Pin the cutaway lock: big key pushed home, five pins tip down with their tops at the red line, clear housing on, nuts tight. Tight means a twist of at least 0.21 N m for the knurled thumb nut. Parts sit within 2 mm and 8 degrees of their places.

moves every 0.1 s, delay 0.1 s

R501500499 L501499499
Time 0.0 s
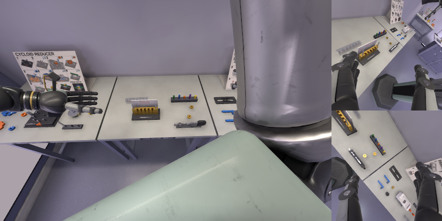C555 R579565345483585550547463580126t500425645i523574647m500574647r477574647e523483305 L433586318579551534557461427126t500576645i523426647m500426647r477426647e363537215

B501502495
B504507484
B509513468
B514518453
B517523441
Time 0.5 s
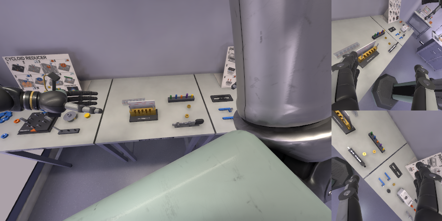C555 R578566346483585550547463580126t500425645i523574647m500574647r477574647e521483306 L432586318579551535557462427126t500576645i523426647m500426647r477426647e364537213

B519526434
B520527431
B520527431
B518525435
B516521444
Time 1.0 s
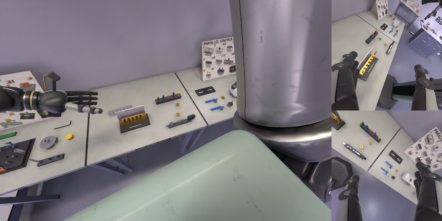C555 R579565345483585550547463580126t500425645i523574647m500574647r477574647e522483305 L433586318579551534557461427126t500576645i523426647m500426647r477426647e365537211

B513517455
B508512471
B504506485
hold
hold
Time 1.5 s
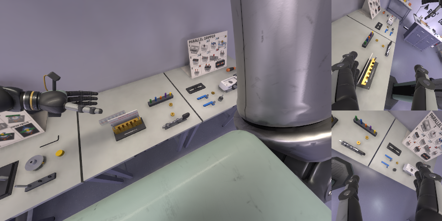C555 R579565345483585550547463580126t500425645i523574647m500574647r477574647e524482305 L433586318579551534557461427126t500576645i523426647m500426647r477426647e364537214

hold
hold
hold
hold
hold
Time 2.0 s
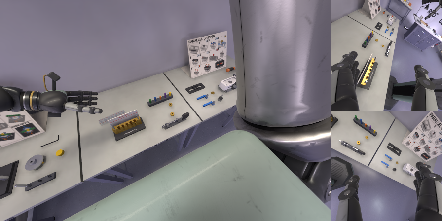C555 R579565345483585549547463580126t500425645i523574647m500574647r477574647e523483305 L433586318579551534557461427126t500576645i523426647m500426647r477426647e363537215

hold
hold
hold
R502501500
R506503501499501497500
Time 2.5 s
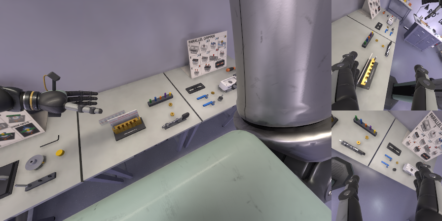C555 R579565345483585550547463580126t500425645i523574647m500574647r477574647e522483305 L433586318579551534557461427126t500576645i523426647m500426647r477426647e363537215

R512507502497502494500
R518512504496503491500e490513511
R525516505495504488500e488517514
R531517506494504484500e485522517
R536518507493504480500e482528519
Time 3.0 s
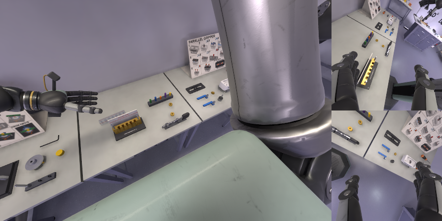C555 R588572348500590544545461580126t500425645i523574647m500574647r477574647e519488310 L433586318579551534557461427126t500576645i523426647m500426647r477426647e363537215

R540517509492503477500e480533520
R544515510492502474500e479539521
R545512512492500472500e479545521
R545509515492497470500e478549519
R542506519492494469500e479552516
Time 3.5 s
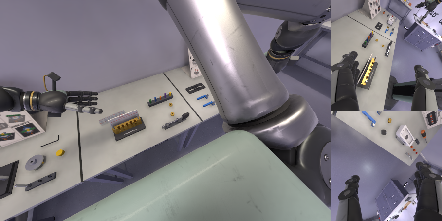C555 R612580354542586530528456585126t500425645i523574647m500574647r477574647e510506321 L433586318579551534557461427126t500576645i523426647m500426647r477426647e363537215

R537503522492492469500e480554513
R531503526492489469500e481556510
R522503529493487471500e483555505
R515505532493485473500e485556502
R508507533492484475500e488553499
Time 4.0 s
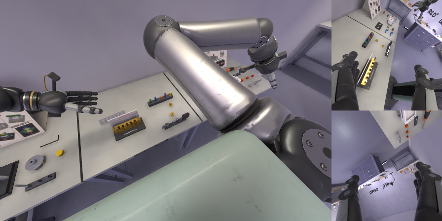C555 R628581368576556532488464593126t500425645i523574647m500574647r477574647e501533328 L433586318579551534557461427126t500576645i523426647m500426647r477426647e363537215

R502510532492483477500e490550497 Le500499502
R497513530493483481500e492546494
R494515526494484484500e495540494 Le500500503
R493517522494486487500e495535493
R493515516495489490500e498528494
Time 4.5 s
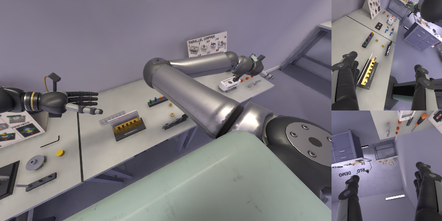C555 R627588385580533550451488587126t500425645i523574647m500574647r477574647e497557326 L433587318579551534557461427126t500576645i523426647m500426647r477426647e363536215

R493511512496491493500e499519495
R495508507497494495500
R498504503
hold
hold
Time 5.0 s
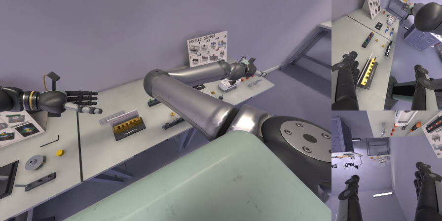C555 R624592390577528557441498581126t500425645i523574647m500574647r477574647e496567324 L433586318579551534557461427126t500576645i523426647m500426647r477426647e363537215

hold
hold
hold
R502499499
R503499499
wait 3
Re500507498
Re501523494
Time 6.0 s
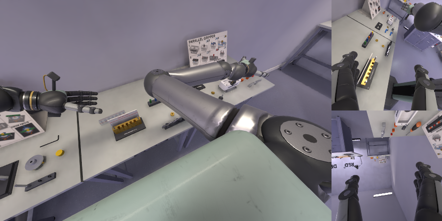C555 R625592390577528557441498581126t500425645i523574647m500574647r477574647e497567324 L433586318579551534557461427126t500576645i523426647m500426647r477426647e363537215

R501500499e504535491
Re507540490
R502499499e510539490
Re512539489
Re515538489
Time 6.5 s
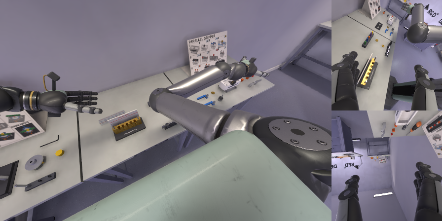C555 R624592390577528557441498581126t500425645i523574647m500574647r477574647e499584320 L433586318579551534557461427126t500576645i523426647m500426647r477426647e363537215

Re518536489
R501499499e520535489
Re523533489
Re527533489
R502499500e529531489
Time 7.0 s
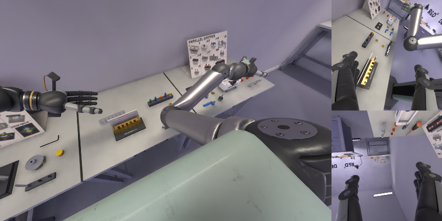C555 R624592390577528557441498581126t500425645i523574647m500574647r477574647e510604314 L433586318579551534557461427126t500576645i523426647m500426647r477426647e363537215

Re532529490
Re534526490
Re536524490
R501499499e539522490
R501499499e541519491
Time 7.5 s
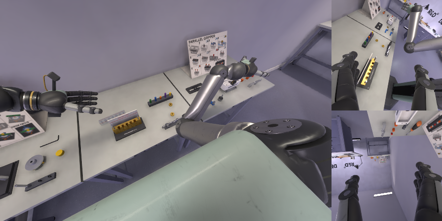C555 R624592390577528557441498581126t500425645i523574647m500574647r477574647e528619308 L433586318579551534557461427126t500576645i523426647m500426647r477426647e363537215

R501499500e542515492
R501499500501499500500e543512492
Re545508493
R498501499500498499500t500502500i500498500m500498500r500498500e536506491 L497499498500499500500
R487507500498493496500t500506500i500494500m500494500r500494500e531512477 L484499495500496500500
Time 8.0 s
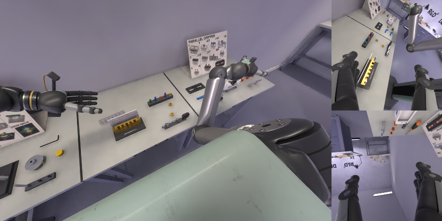C555 R624592390577527558441498580126t500425645i523574647m500574647r477574647e548627304 L432586318579551534557461427126t500576645i523426647m500426647r477426647e363537215

R480514500496488492500t500509500i500491500m500491500r500491500 L474500492500493500500
R475516499495486491500t500510500i500490500m500490500r500490500 L469499490500491500500e499503475
R474516499495485490500t500510500i500490500m500490500r500490500 L467499489500491500500e501500476
R474517500495484489500t500508500i500489500m500489500r500489500 L467499489500491500500e501499474
R475518500495484490500t500507500i500489500m500489500r500489500 L469499489500491501500e502499475
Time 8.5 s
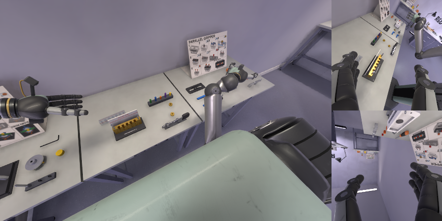C555 R612600391566521572425514564105t500437646i523560647m500560647r477560647e560635286 L417586314573551545566461436126t500576645i523426647m500426647r477426647e363538204

R475518500495485490500t500506499i500489499m500489499r500489499 L470499488500491501500e503499475
R475517500495485490500t500506499i500489499m500489499r500489499 L470499487500491500500e504497475
R475517499494484490500t500507499i500489500m500489500r500489500 L469499485500491500500e506499477
R475517497494484490500t500508499i500489500m500489500r500489500 L474499487499492500500e504503480
R477516496494485491500t500509499i500488500m500488500r500488500 L487499493499495500500e502503491
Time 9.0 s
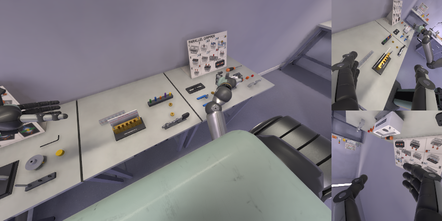C555 R597610391547519586415535538080t500446645i523544646m500544646r477544646e571636265 L400586308564551557576461448126t500576645i523426647m500426647r477426647e365538189

R481514497495487493500t500510500i500488500m500488500r500488500
R490508499497492496500t500511500i500488500m500488500r500488500
R497503500t500510500i500488500m500488500r500488500
R500500500500499500500t500510500i500490500m500490500r500490500
R501499499t500511500i500495500m500495500r500495500
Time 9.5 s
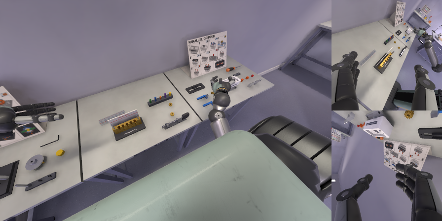C555 R589615391535521591414545523050t500459645i523527646m500527646r477527646e579634255 L398586307563551559578461451126t500576645i523426647m500426647r477426647e366540186

Rt500512500i500497500m500497500r500497500
Rt500512500
Rt500502500
R502500500t500508498i500494499m500494499r500494499 L502498499
R502499500t500501500i500499500m500499500r500499500 L503498498
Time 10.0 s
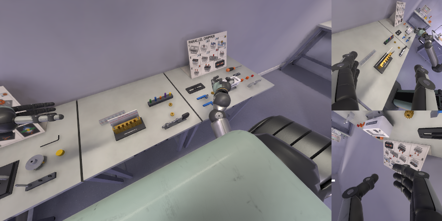C555 R590615390534520592414545522034t500471645i523522646m500522646r477522646e580634255 L398586307563551559578461451126t500576645i523426647m500426647r477426647e366540187

Rt500504500
R501499500t500501500 L501499499
Rt500510498i500496499m500496499r500496499
Rt500500501i500501500m500501500r500501500
R501502500500495501500t500502500i500499500m500499500r500499500
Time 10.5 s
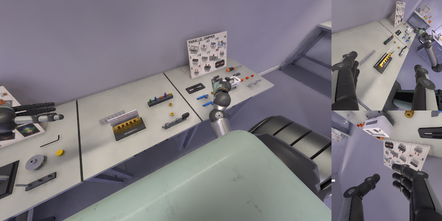C555 R590615391535520592414545523025t500477644i523520646m500520646r477520646e580634255 L398586307563551559578461451126t500576645i523426647m500426647r477426647e366540186

R501505500500487502500t500498501i500503501m500503501r500503501
R501508499499483503500
R500510499499481504500
R498509501498481504500
R496509501497481503500
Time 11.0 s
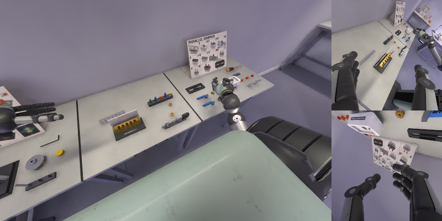C555 R589619391510522597409541500028t500476645i523522647m500522647r477522647e597626248 L398586307563551559578461451126t500576645i523426647m500426647r477426647e365540186

R495509502497481503500
R495509502497481504500
R494507502497481503500
R493507502496482503500
R492506503495482502500
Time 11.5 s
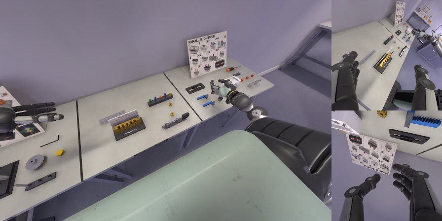C555 R585623392475527593413535466028t500476645i523522647m500522647r477522647e614613250 L398586307563551559578461451126t500576645i523426647m500426647r477426647e365540186

R490505504495482502500
R488505505494482502500
R486504506494483501500
R483502507493483500500
R481502507492483499500
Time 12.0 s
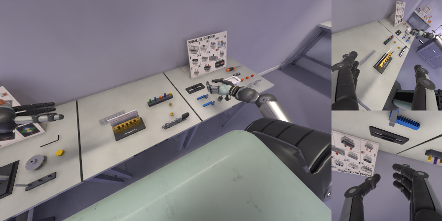C555 R577627395446535576428527436028t500476645i523522647m500522647r477522647e624603263 L398586307563551559578461451126t500576645i523426647m500426647r477426647e365540186

R479500509491484499500
R476499509490485498500
R474498509489485497500
R473497509489485496500
R475497507490487496500
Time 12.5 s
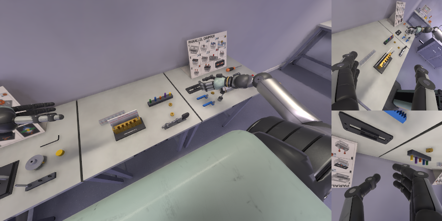C555 R564627399429549550451515414028t500476645i523522647m500522647r477522647e629588286 L398586307563551559578461451126t500576645i523426647m500426647r477426647e365540186

R479498504492489496500
R483499502493490497500
R487500500494491497500e489485528
R489500499495491496500e486495524
R488501497495491496500e483503523
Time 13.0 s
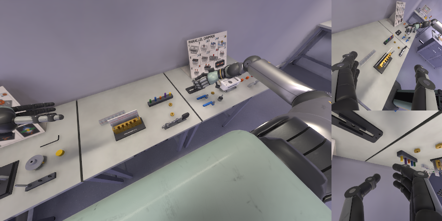C555 R554628401425560528469505405028t500476645i523522647m500522647r477522647e626573306 L398586307563551559578461451126t500576645i523426647m500426647r477426647e366540186

R486501495495490496500e479507526
R482502491494488494500e474507531
R480503486494485493500e474499530
R482504481495484492500e479492525
R487505475497484491500e487489517
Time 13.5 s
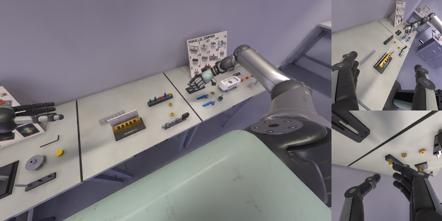C555 R546630396428569504492497400028t500476645i523522647m500522647r477522647e615574319 L398586306563551559578461451126t500576645i523426647m500426647r477426647e366540185

R491508468499484490500e496487508
R494510463500485490500e503485501
R495511459501485490500e506485498
R496511458502485490500e506489497
R496512459502485491500e504493497
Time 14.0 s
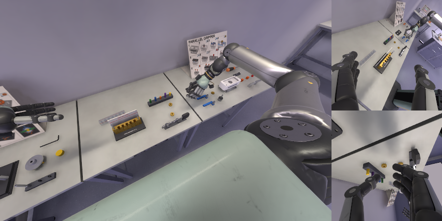C555 R542635377444581485520496402028t500476645i523522647m500522647r477522647e615566323 L398586306563551559578461451126t500576645i523426647m500426647r477426647e366540186

R496512459501485491500e502494498
R497511459501486491500e501499499
R498509465502488492500e500502500
R499506475501491494500
R499503485500495497500
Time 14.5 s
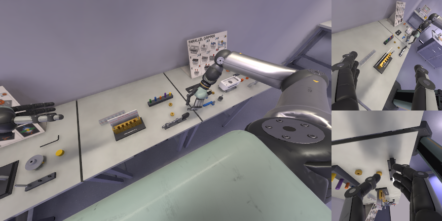C555 R541641357463590476543494410028t500476645i523522647m500522647r477522647e617564321 L398586306563551559578461451126t500576645i523426647m500426647r477426647e366540186

R499502492500498499500
R500501496500499499500
hold
hold
hold
hold
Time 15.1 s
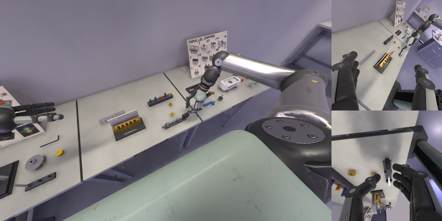C555 R541642354466590475546493411028t500476645i523522647m500522647r477522647e617564321 L398586306563551559578461451126t500576645i523426647m500426647r477426647e366540186

hold
R500500499
R499500498
hold
R500499499
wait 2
R499506496
R496515492500499500500
R494519491
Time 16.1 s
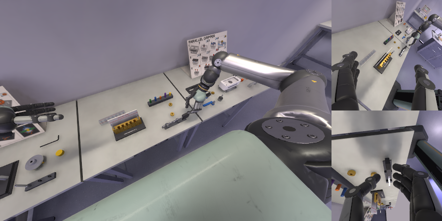C555 R540643353466590475546493411028t500476645i523522647m500522647r477522647e617564321 L398586306563551559578461451126t500576645i523426647m500426647r477426647e366540186

R494518493
R495516494e497503502
R495514495
R497508497
R499503498
